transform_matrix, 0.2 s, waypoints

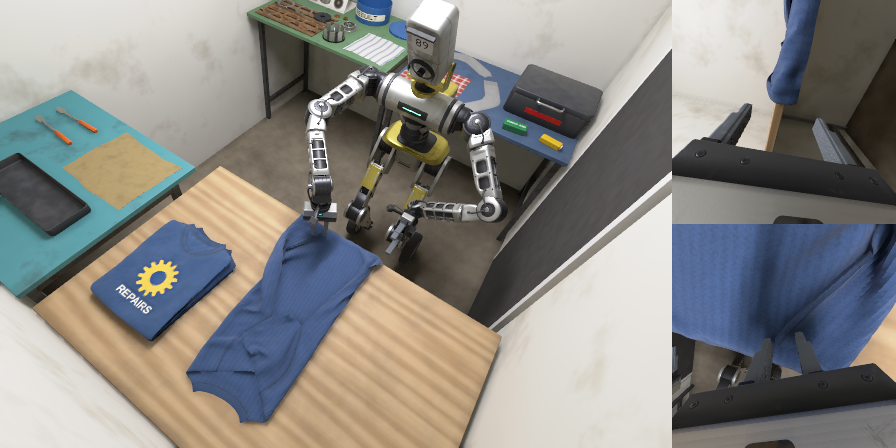R 592 -59 809, 10 7 -99, 54 -84 -1, 32. L 454 170 765, 100 -1 0, 0 0 -100, 86. Base. Camera 1217 326 1841, -53 -28 -80, -55 83 8
right matrix: 0.835 0.540 0.104 0.592 0.535 -0.842 0.074 -0.059 0.128 -0.006 -0.992 0.809; gripper: 0.032
left matrix: -0.007 0.000 1.000 0.454 -1.000 0.000 -0.007 0.170 0.000 -1.000 0.000 0.765; gripper: 0.086
base: 0.000 0.000 0.000

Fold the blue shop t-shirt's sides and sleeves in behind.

right matrix: 0.838 0.538 0.093 0.593 0.534 -0.843 0.064 -0.059 0.113 -0.004 -0.994 0.803
left matrix: -0.003 -0.004 1.000 0.454 -1.000 -0.001 -0.003 0.170 0.001 -1.000 -0.004 0.765
